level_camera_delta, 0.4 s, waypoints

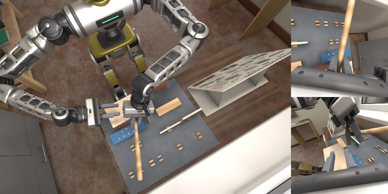R -163 618 171, 90 37 22, 24 -1 -97, 29. L -83 623 107, -23 85 -48, -94 -32 -10, 13. Base. Camera 806, -6 94 34, 100 6 0

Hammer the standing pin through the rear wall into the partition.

R521489471502514492500 L500500500500500500487
